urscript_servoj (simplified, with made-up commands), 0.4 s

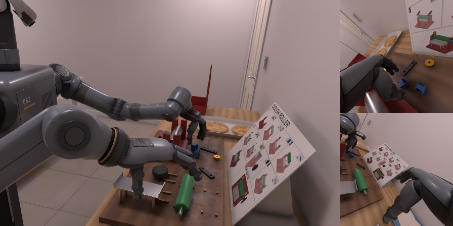R joints 0 68 21 131 74 -62 12, 532 -310 215, 33 16 -93, 85 38 37, 96, tips 17 -13 122, 29 106 123, 6 107 125, -18 107 121. L joints 49 31 -37 90 16 -107 82, 665 194 75, 0 0 -100, -70 -72 0, 56, tips 17 -10 123, 27 -83 125, 6 -83 125, -13 -40 67. Torso joints 599. Camera 522 -720 509, 3 94 -33, 100 -1 7
right: servoj([-0.0086, 1.1870, 0.3596, 2.2940, 1.2994, -1.0750, 0.2042])
right: rq_move(0)
right: set_thumb([0.017, -0.013, 0.122])
right: set_index([0.029, 0.106, 0.123])
right: set_middle([0.006, 0.107, 0.125])
right: set_ring([-0.018, 0.107, 0.121])
left: servoj([0.8506, 0.5359, -0.6437, 1.5737, 0.2822, -1.8667, 1.4283])
left: rq_move(106)
left: set_thumb([0.017, -0.010, 0.123])
left: set_index([0.027, -0.083, 0.125])
left: set_middle([0.006, -0.083, 0.125])
left: set_ring([-0.013, -0.040, 0.067])
set_torso([0.599])

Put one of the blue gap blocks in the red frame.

right: servoj([-0.0077, 1.1874, 0.3607, 2.2935, 1.3009, -1.0760, 0.2043])
left: servoj([0.8338, 0.5388, -0.6686, 1.5654, 0.2844, -1.8465, 1.4764])
left: rq_move(133)
left: set_thumb([0.017, -0.015, 0.123])
left: set_index([0.027, -0.078, 0.125])
left: set_middle([0.006, -0.078, 0.124])
